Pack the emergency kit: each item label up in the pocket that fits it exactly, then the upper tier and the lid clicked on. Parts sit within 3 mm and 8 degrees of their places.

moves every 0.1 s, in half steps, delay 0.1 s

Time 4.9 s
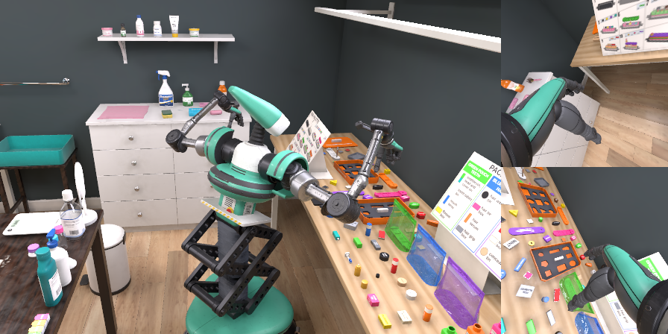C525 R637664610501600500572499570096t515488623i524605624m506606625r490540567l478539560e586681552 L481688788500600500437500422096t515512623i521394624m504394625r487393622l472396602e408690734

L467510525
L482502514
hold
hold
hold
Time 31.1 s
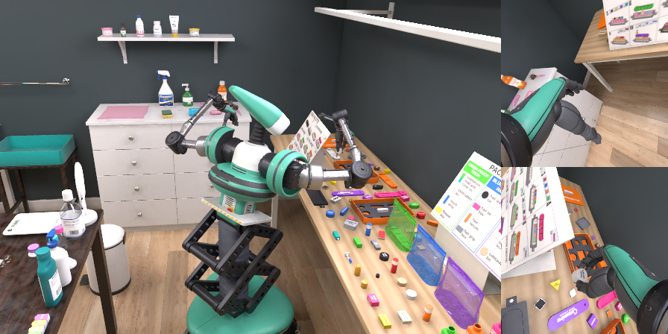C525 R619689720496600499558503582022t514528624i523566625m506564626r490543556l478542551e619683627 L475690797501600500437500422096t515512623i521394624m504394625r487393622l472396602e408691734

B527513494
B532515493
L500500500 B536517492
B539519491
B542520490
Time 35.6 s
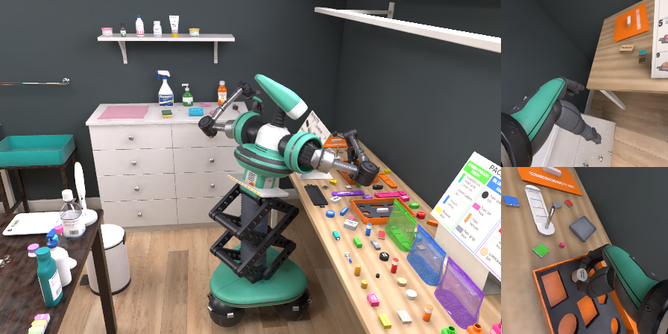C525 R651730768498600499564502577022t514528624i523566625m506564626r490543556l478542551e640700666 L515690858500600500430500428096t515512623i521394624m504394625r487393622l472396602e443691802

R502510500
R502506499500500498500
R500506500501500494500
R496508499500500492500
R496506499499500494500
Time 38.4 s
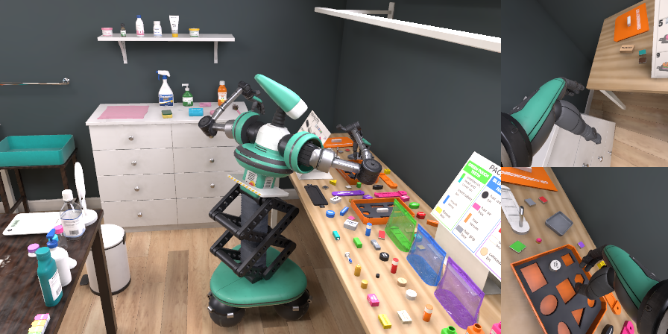C525 R657715752502600500578498563032t515523624i524570625m506570626r490542562l479538557e640694657 L515690858500600500430500428096t515512623i521394624m504394625r487393622l472396602e443691802

R553498367500546502500
R551500366500546502500r499500502l500500501
R551500364500548502500
R551500364500548500500
R553500367500546500500r500499501l500501501
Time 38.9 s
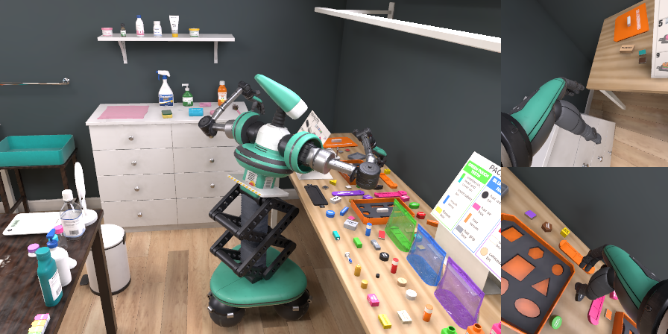C525 R670715719501600500596499526032t515524624i524570625m506570626r490542564l479538559e630686632 L515690858500600500430500428096t515512623i521394624m504394625r487393622l472396602e443691802

R553500367500546502500
R553498367500546502500
R551498366498548500500r500499501e449464455
R551500366498548500500
R551500366500546500500
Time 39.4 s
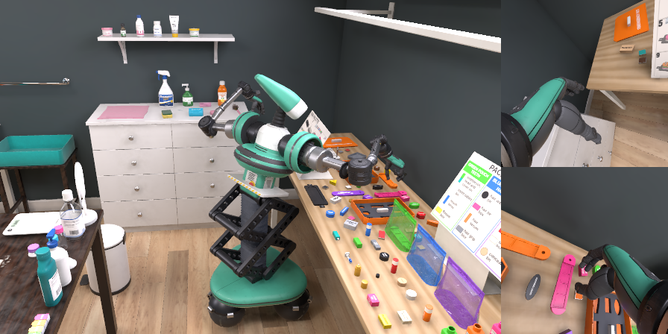C525 R683715685501600500599499486032t515524624i524570625m506570626r490540565l479539559e616674615 L515690858500600500431500428096t515512623i521394624m504394625r487393622l472396602e443691802

R551500366500546502500
R550500368498546501500
R549500374498544500500
R544504387498540500500
R538508402498534500500
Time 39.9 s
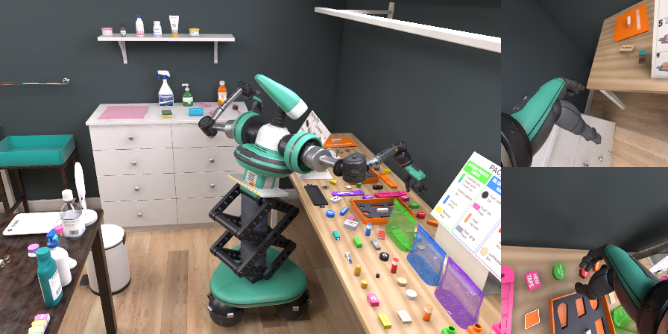C525 R696715652500600500586500449032t515524624i524570625m506570626r490540566l479539560e608669610 L515690858500600500430500428096t515512623i521394624m504394625r487393622l472396602e443691802

R528518426498526500500
R520528451498518500500
R510534476
R504532491
R499524498
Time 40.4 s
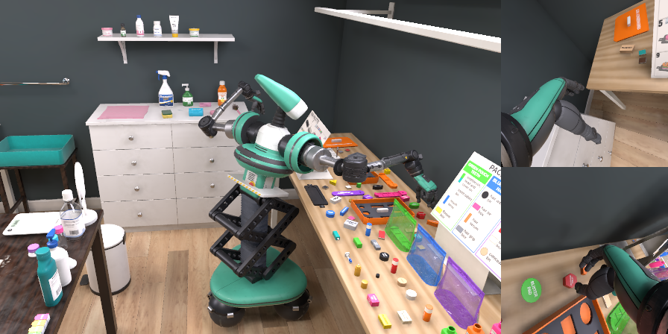C525 R702720638500600500576500435032t515524624i524570625m506570626r490540566l479539560e609669610 L515690858500600500430500428096t515512623i521394624m504394625r487393622l472396602e443691802

hold
hold
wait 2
R500508500t500497500i500502500m500502500
R500520500500498500500t500492500i500508500m500508500
R500534500500496500500
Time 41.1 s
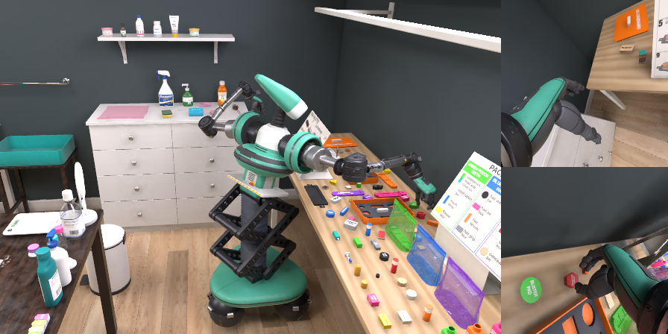C525 R702724638500600500576500435033t515523624i524571625m506571626r490540566l479539560e609669610 L515690858500600500430500428096t515512623i521394624m504394625r487393622l472396602e443691802

R500542500500494500500
R500542500
R500538500
R500532500
R500526500
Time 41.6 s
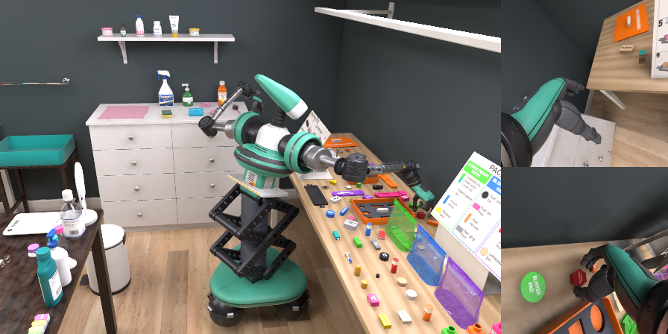C525 R702733638500600500578500438047t515516624i524578625m506578626r490540566l479539560e609670611 L515690858500600500430500428096t515512623i521394624m504394625r487393622l472396602e443691802

R500518500
R500512500
hold
hold
hold
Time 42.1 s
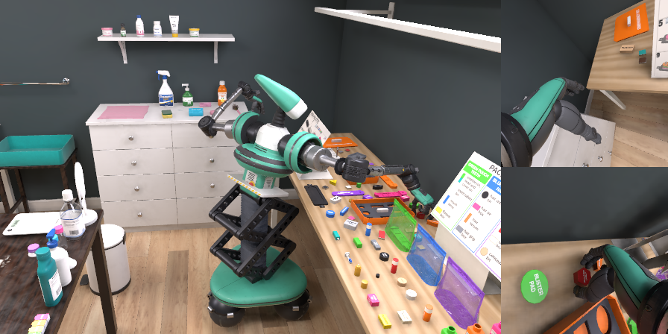C525 R702737638500600500578499438047t515516624i524578625m506578625r490540566l479539560e610670611 L515690858500600500430500428096t515512623i521394624m504394625r487393622l472396602e443691802

R500496500
R500488500
R500486500
hold
hold
hold
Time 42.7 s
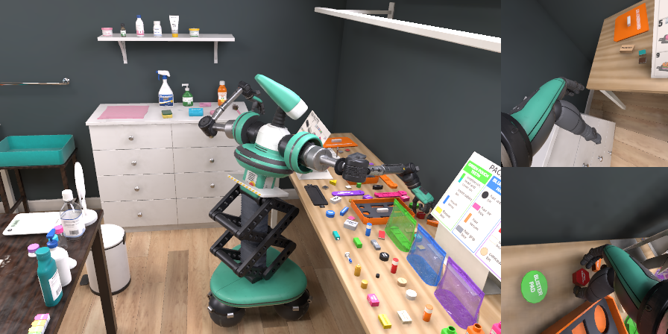C525 R702735638500600500578500438048t515516624i524578625m506578626r490540566l479539560e610670611 L515690858500600500431500428096t515512623i521394624m504394625r487393622l472396602e443691802

hold
Rt500507500i500495500m500494500
Rt500513500i500489500m500488500
Ri500488500m500487500
Rt500503500i500499500m500498499
Rt501506498i499499499m500498498r500500499l500500499
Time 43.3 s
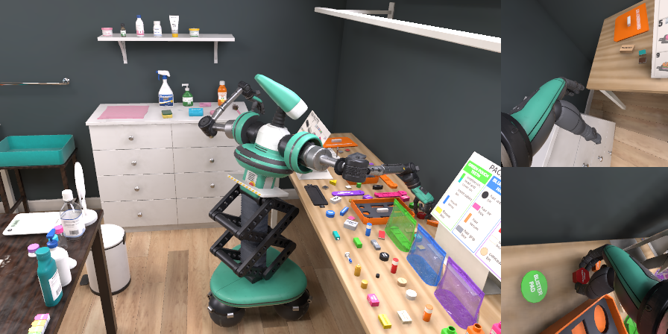C525 R702735638500600500578500438031t515523625i524569626m506569627r490540566l479539560e610670611 L515690858500600500430500428096t515512623i521394624m504394625r487393622l472396602e443691802

Rt501513496i499498498m500496497r500500497l501500497
Rt501514497i499494499m500494498
Rt501513497i499493499m500493498r500500497
R500488500r500500497l501500497
R500468500
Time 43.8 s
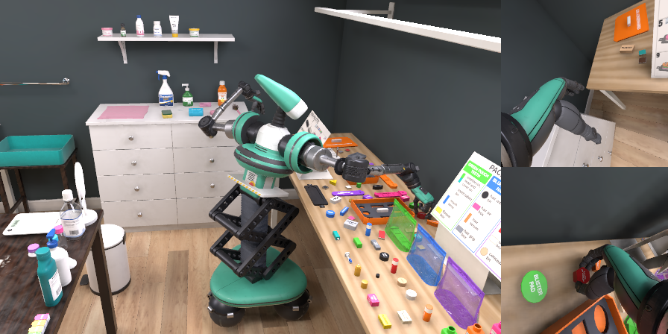C525 R702735638500600500578500438030t515526624i523571625m507570625r490540563l479539557e610670611 L515690858500600500430500428096t515512623i521394624m504394625r487393622l472396602e443691802

R500444502500498500500r500500497
R499424506500496500500r500501497l500500498e489498493
R493420519500486500500e487498493
R488432540502470500500
R481458563500454502500t500512497r500501498l500501498
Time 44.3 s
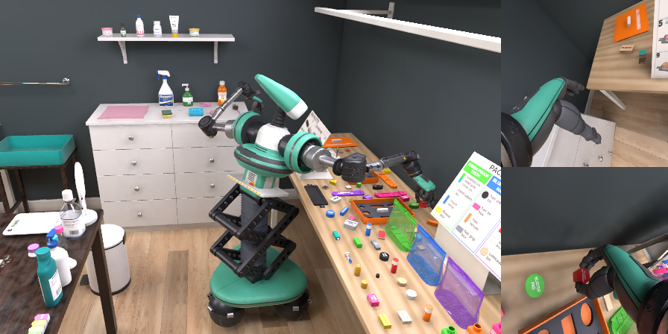C525 R701720641500600500582500443030t515526624i523571625m507570625r490541558l479539553e608669610 L515690858500600500430500428096t515512623i521394624m504394625r487393622l472396602e443691802

R477474581500440500500
R473490588500434500500
R472496590502434500500i500494499r500501499l500501499
R472500592501432502500
R474500592501432502500
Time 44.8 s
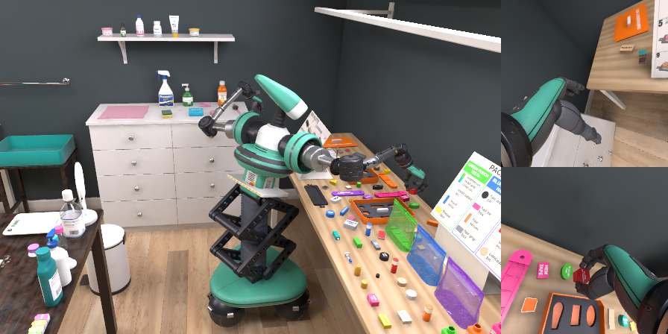C525 R695715661500600499600500492030t515525624i524570625m507570625r490542556l478541551e604667608 L515690858500600500431500428096t515512623i521394624m504394625r487393622l472396602e443691802

R474500590500432500500
R472500592502432500500
R472500592501432502500
R472500592501432502500
R474500590501434502500
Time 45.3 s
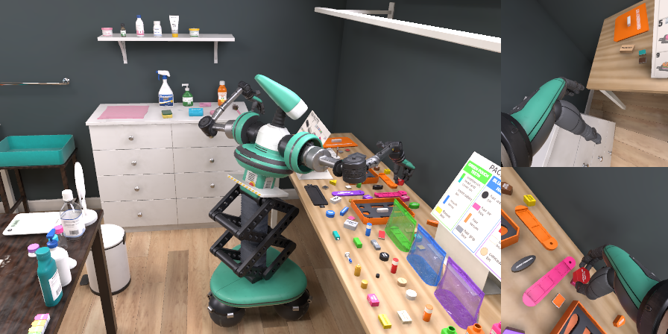C525 R688715684500600498587501550030t515525624i524570625m507570625r490542556l478541551e608670610 L515690858500600500430500428096t515512623i521394624m504394625r487393622l472396602e443691802

R474500590501434502500
R472500592500432502500
R472500592500432502500
R472500592501432502500
R472500590501432502500e557536563
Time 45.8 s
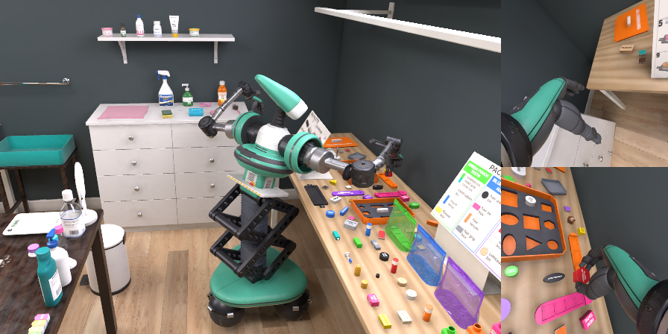C525 R681715707500600497545503589030t515525624i524570625m507570625r490542556l478541551e620678619 L515690858500600500430500428096t515512623i521394624m504394625r487393622l472396602e443691802

R472498590501434502500
R472498590500434502500
R472500592500434502500
R474500592500432502500
R473500588501434502500
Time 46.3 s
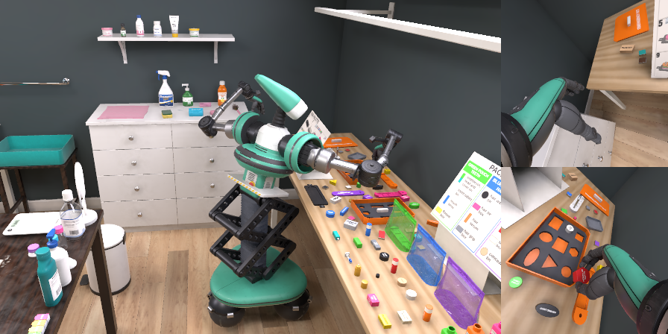C525 R674715730500600497487503599030t515525624i524570625m507570625r490542556l478541551e634687638 L515690858500600500430500428096t515512623i521394624m504394625r487393622l472396602e443691802

R474502584500438502500
R476506574500444502500
R480512565500452502500
R484522548500464500500e507500565
R491534531500478500500e501504537
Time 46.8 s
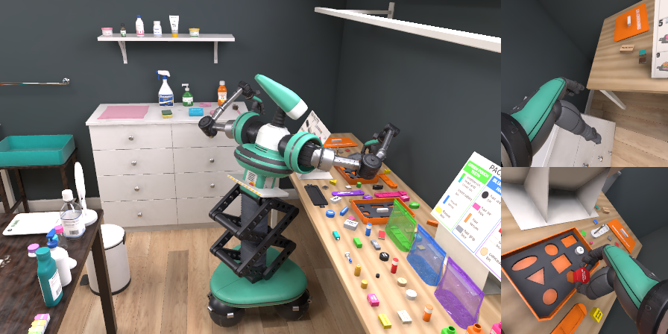C525 R668717750499600496441503581030t515526624i524570625m507570625r490542556l478541551e642691665 L515690858500600500431500428096t515512623i521394624m504394625r487393622l472396602e443691802

R495540513500490500500
R499536504
R500522500
hold
hold
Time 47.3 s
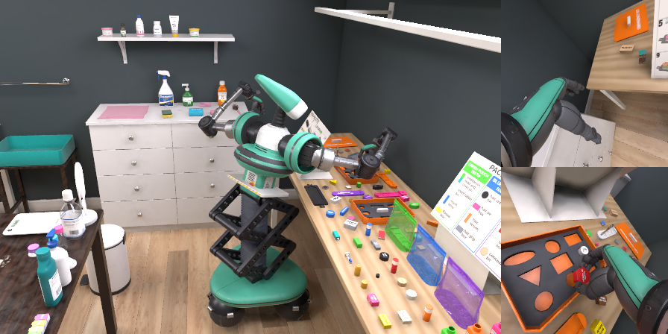C525 R667725752499600496436503577030t515526624i524570625m507570625r490542556l478541551e642693670 L515690858500600500430500428096t515512623i521394624m504394625r487393622l472396602e443691802

hold
hold
R500506498500498500500
R500512498500496500500
R499520496500494500500
R499522496502494500500
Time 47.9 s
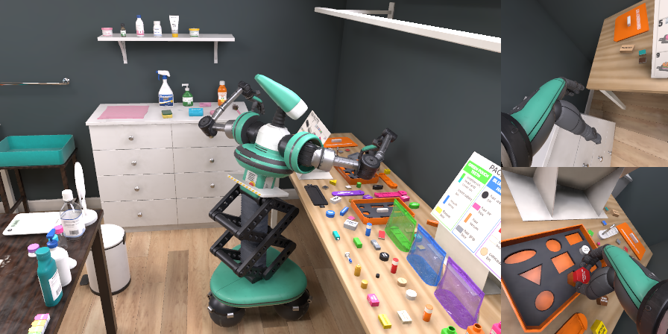C525 R667726752500600496435503576030t515526624i524570625m507570625r490542556l478541551e641693670 L515690858500600500430500428096t515512623i521394624m504394625r487393622l472396602e443691802

R500522498
R500520500
R500518500
R500516500
R500510500
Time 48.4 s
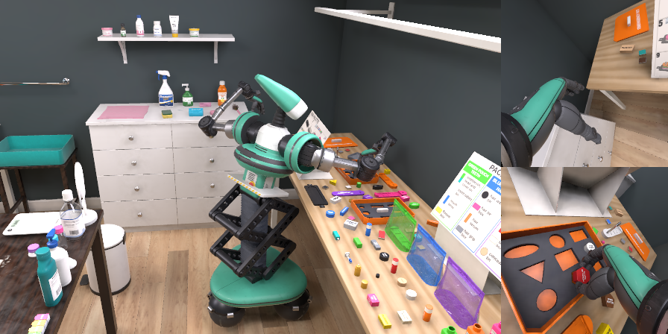C525 R667732752499600497433502574030t515526624i524570625m507570625r490542556l478541551e641696670 L515690858500600500430500428096t515512623i521394624m504394625r487393622l472396602e443691802

R500506502
R500504500504500499500
R499504498508500500500
hold
hold
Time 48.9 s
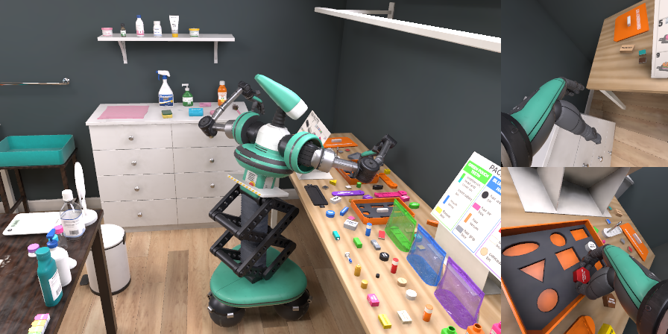C525 R667734752500600500433500574030t515525624i524570625m507570625r490542556l478541551e641697668 L515690858500600500430500428096t515512623i521394624m504394625r487393622l472396602e443691802

hold
R500500500t501509498i499495499m499495499r500501500l500501500
Rt500503500i500498500m500498500l500501500
Rt500499500i500501500m500501500r500499500l500499500
Rt500499500r500499500l500499500
Rt500499500i500502500m500502500
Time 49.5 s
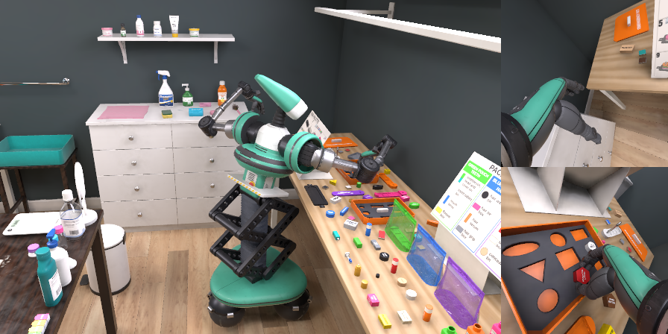C525 R667734752500600500433499574032t515524624i524571625m506571625r490542556l478541551e640697668 L515690858500600500430500428096t515512623i521394624m504394625r487393622l472396602e443691802

Rt500498500i500503500m500503500
Rt500497500m500503500
Ri500501500m500503500
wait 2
R500498500t500499500
R500482500
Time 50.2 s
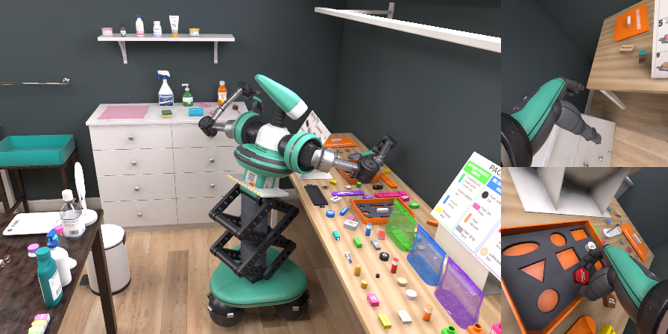C525 R667734752500600500433500574038t515521624i524574625m506575625r490542556l478541551e640697668 L515690858500600500430500428096t515512623i521394624m504394625r487393622l472396602e443691802

R500460498
R501436496500502500500m500499500r500500503l500500503
R501428486500506500500t500499500r500499503l501499503
R504432456500516500500r500499507l501499506e501472453
R508448422500528500500l501500504e492476412
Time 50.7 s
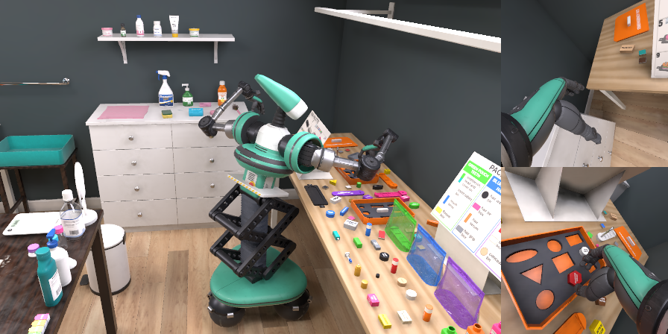C525 R667723751500600500434500575039t515521624i524574625m506574625r490541558l478540553e641694668 L515690858500600500431500428096t515512623i521394624m504394625r487393622l472396602e443691802

R514466392500540500500l500500503
R515484378500546500500r500500502l500500502
R513496376500548500500r500500502
R511502383500544502500
R511508402500538502500r500500502l500500501
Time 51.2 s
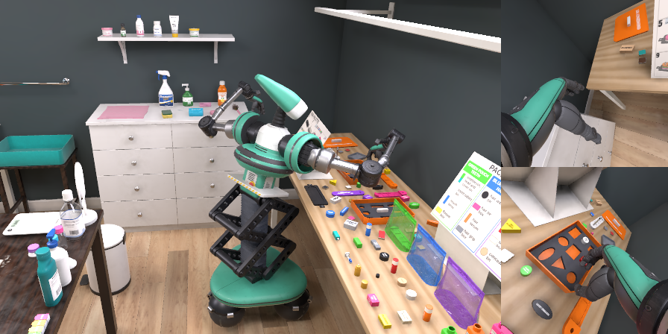C525 R670715725501600501463500593039t514520624i524574625m506574625r491540564l478540558e635688639 L515690858500600500430500428096t515512623i521394624m504394625r487393622l472396602e443691802

R511514420500530502500
R507524446498520500500
R504532468498512500500l501499501
R501532488
R501526496
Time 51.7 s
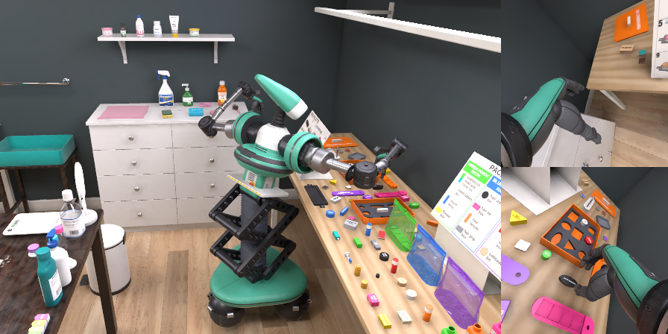C525 R672720707500600500486500599039t514520624i524574625m506574625r491540566l478540559e624681622 L515690858500600500431500428096t515512623i521394624m504394625r487393622l472396602e443691802

R500516500
hold
hold
hold
R500508500
R500520500
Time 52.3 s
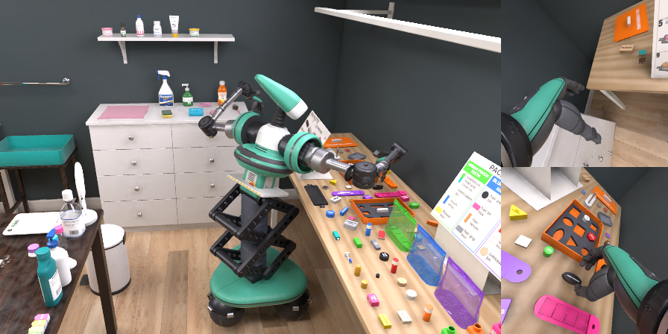C525 R672724707500600500486500599039t514520624i524574625m506574625r491540566l479539560e623681622 L515690858500600500430500428096t515512623i521394624m504394625r487393622l472396602e443691802

R500532500
R502538500
R500540500
R500538500
R500532500
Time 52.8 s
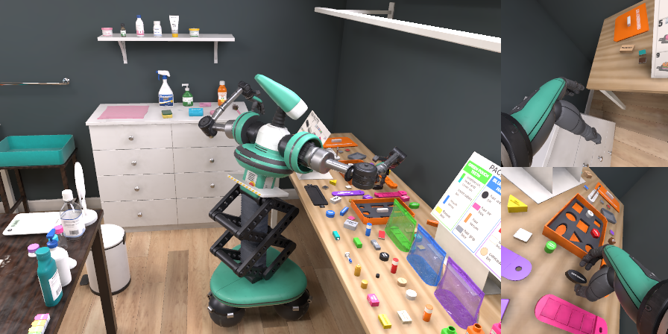C525 R672731707500600500486500599039t514520624i524574625m506574625r491540566l479539560e623682622 L515690858500600500430500428096t515512623i521394624m504394625r487393622l472396602e443691802

R500526500
R500518500
R500512500
hold
Ri499501500
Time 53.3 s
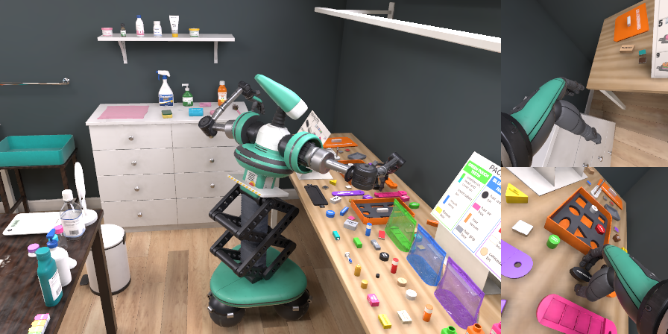C525 R672737707500600500486500599039t514520624i524573625m506574625r491540566l479539560e623683622 L515690858500600500430500428096t515512623i521394624m504394625r487393622l472396602e443691802

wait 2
R499494498
R499486498t501499500m500501500
hold
R500492500
R500498500
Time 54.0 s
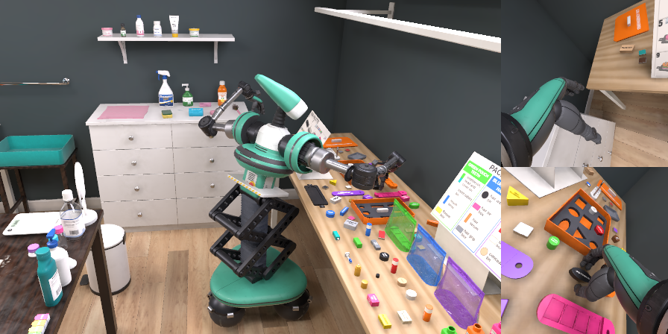C525 R672735707500600500486500599040t515519624i523574625m506574625r491540566l479539560e623683622 L515690858500600500431500428096t515512623i521394624m504394625r487393622l472396602e443691802

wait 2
Rt500505500i500495500m500495500
Rt500511500i500489500m500489500
Rt500512500i500488500m500489500
Rt500510500i500489500m500489500
Rt500503500i500495500m500495500
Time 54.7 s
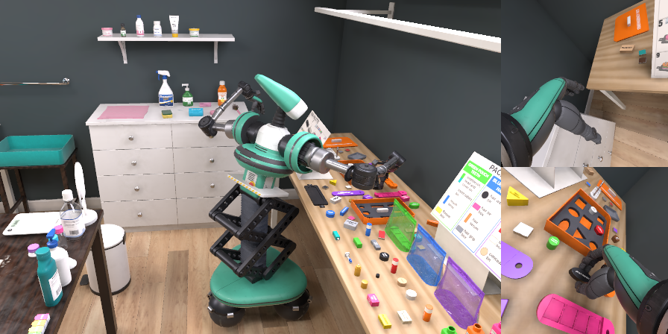C525 R672735707500600500486500599023t515528624i523565625m506565625r491540566l479539560e623683622 L515690858500600500430500428096t515512623i521394624m504394625r487393622l472396602e443691802

Rt500502499i500499499m500499499r500500499
Rt501509497i499497498m499498498r499500497l500500498
Rt501515495i499495497m499496497
R500488500t501514496i499494498r500500497l501500497
R500468500i499492498m500493497r500500497l501501497
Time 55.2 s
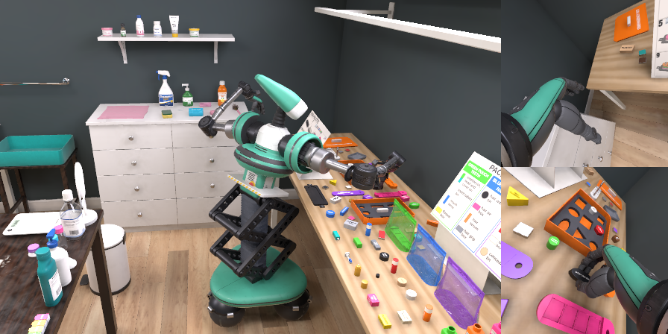C525 R672735707500600500486500599019t515529624i523563625m506564625r490540564l479539558e623683622 L515690858500600500430500428096t515512623i521394624m504394625r487393622l472396602e443691802

R501442502502502500500m500493498
R501422504501504502500r500500497l500500498
R505420514499514504500r500500497l500500498
R509436529498528508500
R514458544499544512500r500501497l500501498
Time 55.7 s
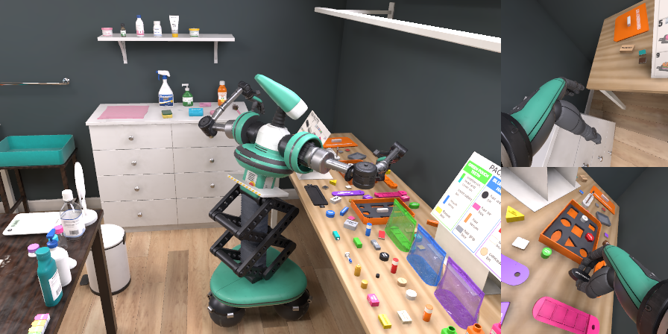C525 R673721708499600500490500600019t515530624i523563625m506563625r490540560l479539555e624682622 L515690858500600500430500428096t515512623i521394624m504394625r487393622l472396602e443691802

R517476558498558516500e521508526
R518488564496564518500
R519494566496566518500r500501498l500501498
R518500564494562517500
R517502558492558515500
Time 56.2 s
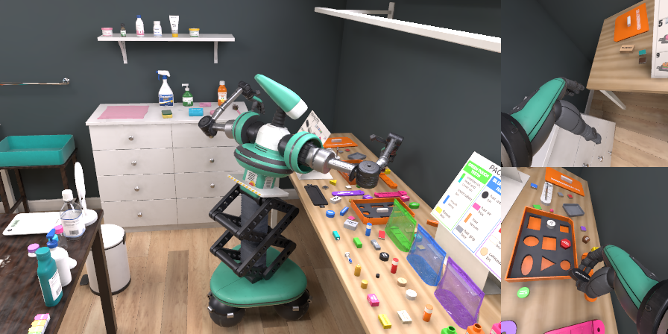C525 R676715722485599502537504593019t515530624i523563625m506563625r490541557l479541552e630685631 L515690858500600500430500428096t515512623i521394624m504394625r487393622l472396602e443691802

R515502551493550513500r499502499
R513500540493540511500
R509500531494530509500
R506500520495520505500
R504500511497512503500
